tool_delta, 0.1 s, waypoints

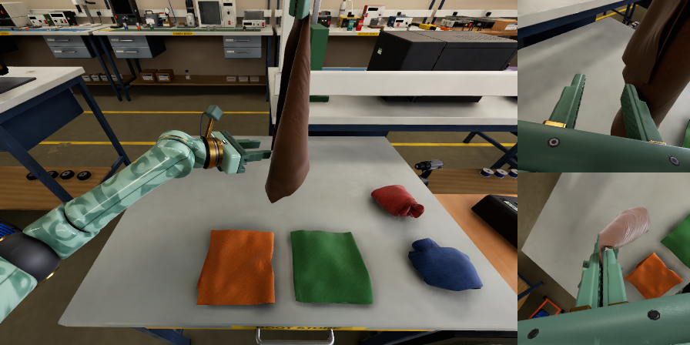R 59 18 368, 1 94 34, 76 21 -61, 2. L 4 301 408, 80 31 51, 53 1 -85, 40. Base. Head 0 43. Camera 1268, 0 68 73, 100 0 0

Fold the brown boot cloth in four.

R500500500500499499498 L501502507500496501499 B500500500
